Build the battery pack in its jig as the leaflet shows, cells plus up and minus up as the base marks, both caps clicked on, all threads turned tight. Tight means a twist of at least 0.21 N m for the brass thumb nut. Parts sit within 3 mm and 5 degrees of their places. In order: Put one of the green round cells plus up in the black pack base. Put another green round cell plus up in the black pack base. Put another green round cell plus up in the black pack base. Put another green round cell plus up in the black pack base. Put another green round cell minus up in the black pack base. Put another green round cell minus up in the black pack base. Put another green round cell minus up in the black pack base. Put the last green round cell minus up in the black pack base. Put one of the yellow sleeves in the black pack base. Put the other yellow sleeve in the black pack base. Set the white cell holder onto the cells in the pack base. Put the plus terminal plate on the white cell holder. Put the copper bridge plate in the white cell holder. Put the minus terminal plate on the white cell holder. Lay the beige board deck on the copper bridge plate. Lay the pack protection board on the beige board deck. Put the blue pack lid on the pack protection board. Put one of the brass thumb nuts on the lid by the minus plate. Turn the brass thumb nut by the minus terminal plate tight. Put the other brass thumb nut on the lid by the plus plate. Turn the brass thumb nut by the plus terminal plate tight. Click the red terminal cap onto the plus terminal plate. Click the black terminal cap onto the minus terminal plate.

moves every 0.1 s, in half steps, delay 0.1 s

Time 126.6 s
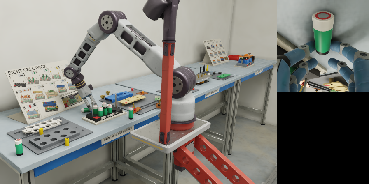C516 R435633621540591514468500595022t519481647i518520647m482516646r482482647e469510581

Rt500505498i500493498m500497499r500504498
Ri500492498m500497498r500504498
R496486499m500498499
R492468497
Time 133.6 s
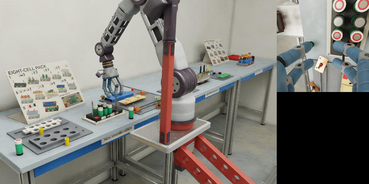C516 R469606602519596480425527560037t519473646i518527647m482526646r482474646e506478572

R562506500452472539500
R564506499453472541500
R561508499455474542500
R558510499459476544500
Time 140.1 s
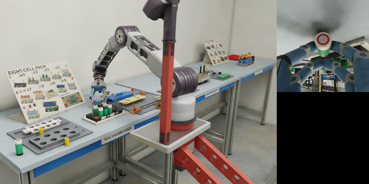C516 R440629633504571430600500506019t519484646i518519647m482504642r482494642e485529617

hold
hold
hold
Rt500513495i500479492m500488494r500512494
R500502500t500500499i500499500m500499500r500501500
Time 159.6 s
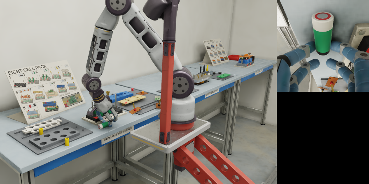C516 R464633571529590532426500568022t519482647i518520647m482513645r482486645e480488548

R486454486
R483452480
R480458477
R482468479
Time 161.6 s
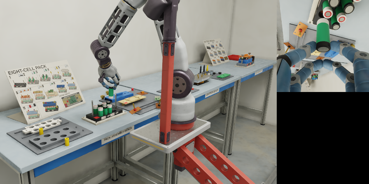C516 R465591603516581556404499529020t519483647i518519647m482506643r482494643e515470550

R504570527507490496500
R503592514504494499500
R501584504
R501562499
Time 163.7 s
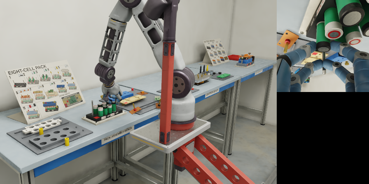C516 R466617610512579560402499521020t519483647i518519647m482506643r482494643e494481559

R500506500
hold
hold
Rt500513495i500480493
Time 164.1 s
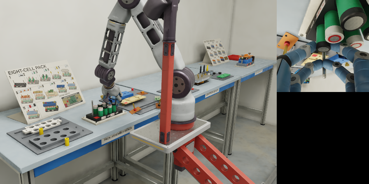C516 R467618610512579560402499520020t519483647i518519647m482506643r482494643e492482560

R500500500t500506498i500490497m500497499r500503499
R500502500t500499500i500500501m500500501r500500501
R500500500i500501500m500501500r500499500
hold
Rt500500499i500501499m500501499r500499499
Rt500499500m500502500r500498500
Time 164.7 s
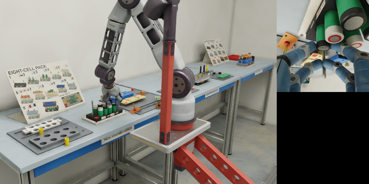C516 R467618610512579560402499520024t519481647i518521647m482507643r482492643e492482560

Rt500495500i500505500m500506501r500494501
Ri500504499m500511502r500490502
Rt500497500i500502500m500511503r500489503
R500496500m500509503r500491503
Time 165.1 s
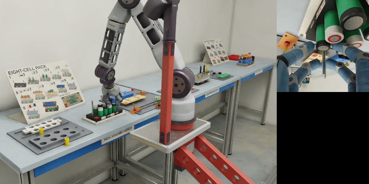C516 R466618610512579560402499520032t519477647i518525647m482514644r482486644e492482560

R500476500i500499500m500506502r500494502
R499452499t500501500i500498500
R494430494500502500500
R487420487499506501500r500499500
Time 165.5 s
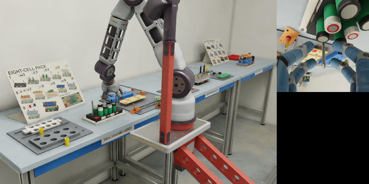C516 R466612610512579560402499520031t519477647i518524647m482522647r482479647e497479558

R470432470494516508500i500499500
R451454453491528514500
R434482436487536516500
R427500429486540517500i500499500
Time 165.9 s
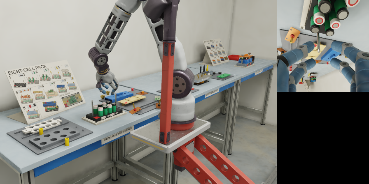C516 R459599602514582555406493534029t519478647i518523647m482522647r482478647e506473552

R421510426486542517500
R422510425487544516500
R422510425487546513500
R422510425487546513500
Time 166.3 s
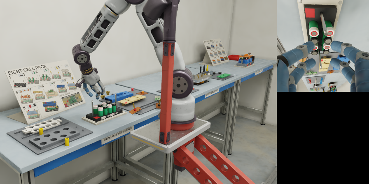C516 R443601587519589542422488562028t519478647i518522647m482522647r482478647e497477549

R421512426489546511500
R422512425489546508500
R422512425490548507500
R422512425490548507500
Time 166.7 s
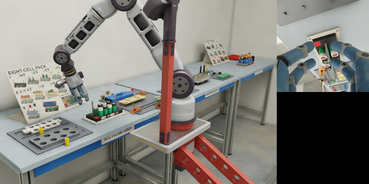C516 R426603570524593527448489585028t519478647i518522647m482522647r482478647e485484547

R421512426490548504500
R421512426490548501500
R422512425492548500500
R424512426493546499500
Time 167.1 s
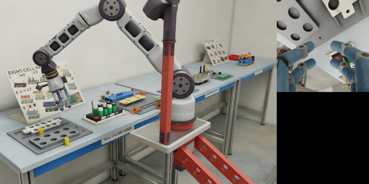C516 R410606554529595512480494598028t519478647i518522647m482522647r482478647e473494544

R425512428493546499500
R431514433493544496500
R445528448496534496500
R460544463497522497500
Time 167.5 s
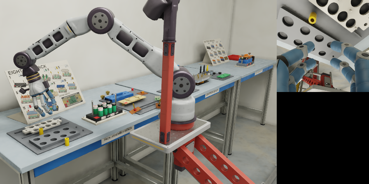C516 R395608540533594497512499599028t519478647i518522647m482522647r482478647e461507541

R479550479497512500500
R492546491497506500500
R499528499
hold
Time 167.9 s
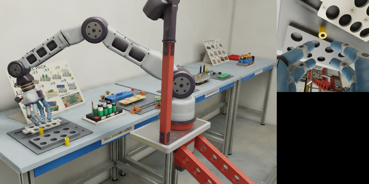C516 R391618535534594493520500598028t519478647i518522647m482522647r482478647e455516540

hold
hold
R500520500
R501538499
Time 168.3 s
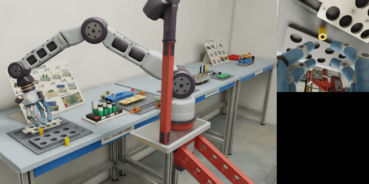C516 R391618536533594493520500598028t519478647i518522647m482522647r482478647e454517540

R501544499
R501534499t500503500i500498500m500498500r500502500
R500522500t500506500i500495500m500495500r500505500
R500510500t500509500i500491500m500491500r500508500
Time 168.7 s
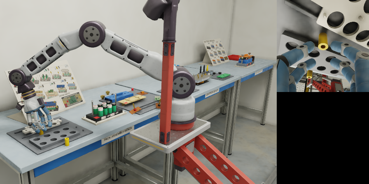C516 R391627535534594493520500598026t519479647i518521647m482521647r482479647e452520540

Rt500506500i500495500m500493500r500510500
R500504500t500506500i500495500m500495500r500505500
Rt500501500i500499500m500495500r500505500
Rt500507497i500490496m500492497r500507497
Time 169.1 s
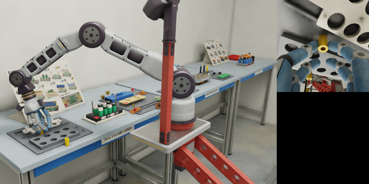C516 R391627535533594493520500598014t519486647i518516647m482514647r482487647e452521540

Rt500512494i500481492m500485493r500515493
Rt500516492i500477489m500482490r500518490
R501498501
R504484504501504501500t500516493i500476489m500486493r500514493
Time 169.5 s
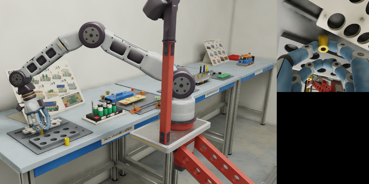C516 R391627535533594493520500598011t519488646i518515646m482506643r482495643e452521540

R510468510503510503500i500475489m500486493
R523462523506526506500
R538468538508544509500
R551466551510558510500
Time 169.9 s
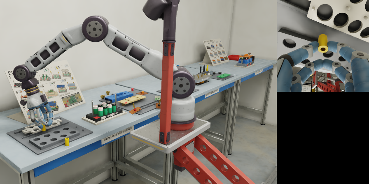C516 R395622539530595492533498594011t519487646i518514646m482505643r482495643e455515541

R556464557508564511500
R558464558507566510500
R559464560506568508500
R558464558501568507500
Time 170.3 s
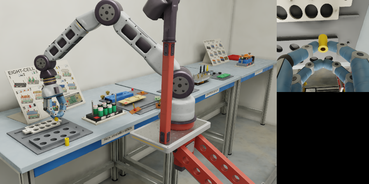C516 R406615550517598486572497570011t519487647i518514646m482505643r482495643e468499549

R559464560500568506500
R558466561499568504500
R558464558497568506500
R558464558496566504500
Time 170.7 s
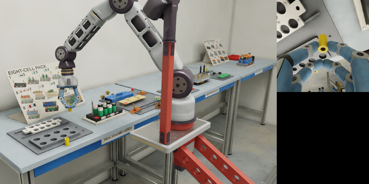C516 R418607562504598480596501527011t519487647i518514646m482505643r482495643e483487555

R558464558492566503500
R558466561489566500500
R558466558487566501500
R551470551486560500500
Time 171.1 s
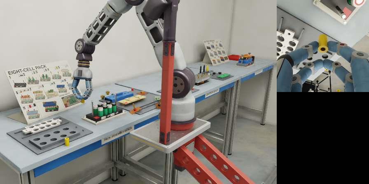C516 R430600574491596475598504479011t519487647i518514646m482505643r482495643e499478560

R544476544487550499500
R528492531492534497500
R517506517496518499500
R507510507
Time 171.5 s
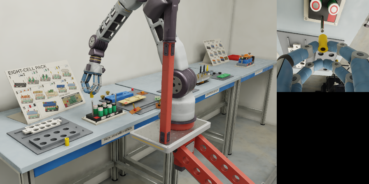C516 R438596582482594472586501449011t519487647i518514646m482505643r482495643e508474563

R503504503500502500500
hold
hold
hold
R499504501
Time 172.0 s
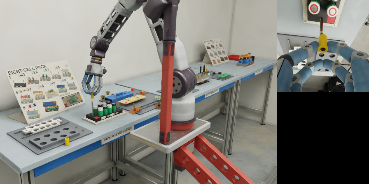C516 R438597583482594472585500447011t519487647i518514646m482505643r482495643e508475563

R499510501499500501500
R497512503
R497512503
R499512501
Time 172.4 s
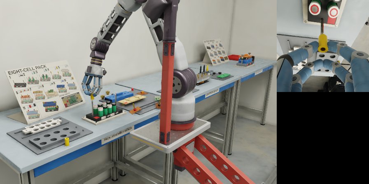C516 R438599583481594471585501447011t519487647i518514646m482505643r482495643e507475564

R500512500
R500512500
R500512500
R500508500
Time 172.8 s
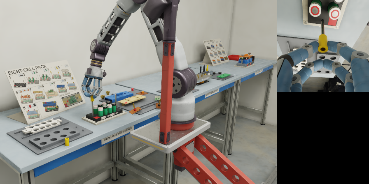C516 R438602583481594471585501447011t519487647i518514646m482505643r482495643e506476565

hold
hold
R499520499
R499542499
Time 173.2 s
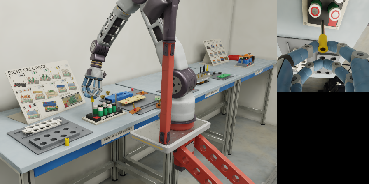C516 R437602583481594471585501447011t519487647i518514646m482505643r482495643e505476566

R500560500
R500564500
R500564500499500501500
R500556500
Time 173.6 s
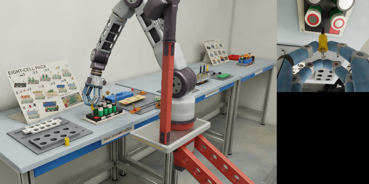C516 R437615583482594471585500447011t519487647i518514646m482505643r482495643e499481570

R500540500
R499526499
R500512500
hold
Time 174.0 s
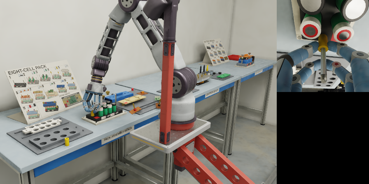C516 R437622583481594470585501447011t519487647i518514646m482505643r482495643e493485574

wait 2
R500502500t500513494i500482492m500489495r500511495
Rt500504499i500494498m500496499r500504499
Rt500499500i500500501m500501500r500499500
R500500500i500501500
Rt500499500
Ri500501499m500501499r500499499
Rt500497500i500502500m500503500r500497500
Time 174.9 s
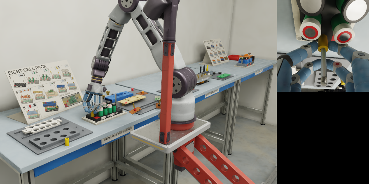C516 R437623583481594470585501447015t519485647i518516647m482507643r482493643e493485574

Rt500496499i500504499m500503500r500497500
hold
R500496500i500501500m500505502r500495502
R500476500m500506502r500494502
R500452500m500507502r500493502
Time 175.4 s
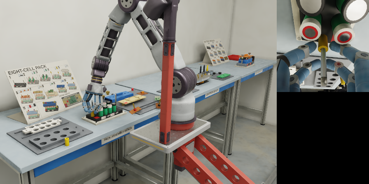C516 R437623583481594470585501447022t519481646i518520646m482511644r482489644e493485574

R500424500i500499500
R497406497500498500500m500503501r500497501
R497410486504490501500t500500501m500502501r500498501
R496434470508478503500
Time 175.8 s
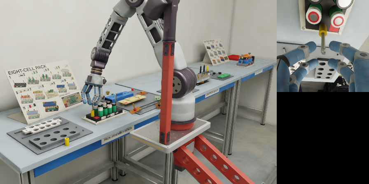C516 R437608583481594470585501448022t519481646i518519647m482517646r482483646e502479568

R493468448513460507500
R487496428517444509500t500498500i500502500m500503500r500497500
R486516415520436509500t500497500i500503500m500504500r500496500
R486524412521432510500
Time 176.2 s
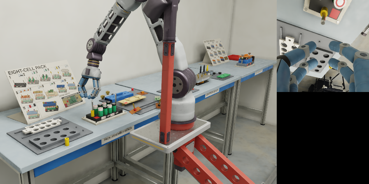C516 R436600573484595475596509472022t519481647i518519647m482519646r482482646e506474559

R487528414520430509500
R487530411518430507500
R486530412517430506500
R487530411517430506500
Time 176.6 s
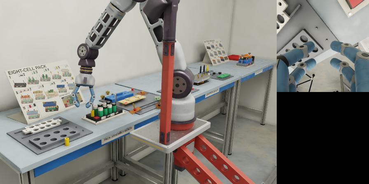C516 R433606555490598483596514523027t519478647i518522647m482522646r482478646e502475551

R486530412516430504500
R486530412516428501500
R486528412514428500500
R487528411513430499500
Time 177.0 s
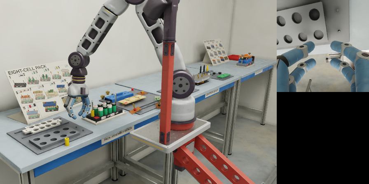C516 R430612537494599491572511569027t519478647i518522647m482522646r482478646e495478541

R487528417511434497500
R489528426510440496500
R492528446507456496500
R494528469503476497500
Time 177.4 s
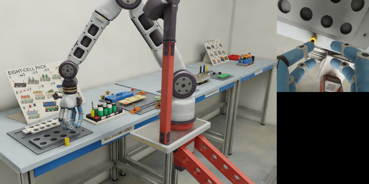C516 R427618520499600499532502595027t519478647i518522647m482522646r482478646e488483531

R499518487500490500500
hold
hold
hold
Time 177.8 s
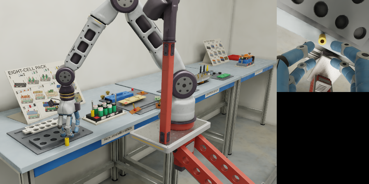C516 R427622516500600500520500598027t519478647i518522647m482522646r482478646e484485528

R501520499
R503540497
R503546497
R503536497t500503500i500498500m500499500r500501500
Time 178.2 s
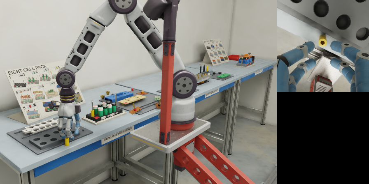C516 R427626515500600500520500598027t519478647i518522647m482522646r482478646e482487527

R501522499t500506500i500495500m500495500r500505500
R500510500t500506500i500491500m500492500r500508500
R500504500t500506500i500495500m500490500r500510500
Rt500506500i500495500m500495500r500505500
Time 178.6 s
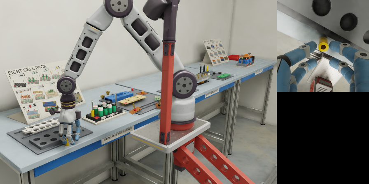C516 R427631515500600500520500598019t519483647i518518647m482518646r482482647e479490526

Rt500501500i500499500m500495500r500505500
Rt500506497i500491496m500494497r500506497
Rt500511494i500482492m500486493r500514493
Rt500516493i500476489m500481490r500519490
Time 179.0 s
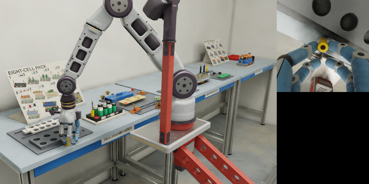C516 R427631515500600500520500598014t519486647i518515647m482511646r482489646e479490526

R499496501t500515493
R501478504t500516493i500477489
R504460513500498500500
R515452538500492500500i500477490
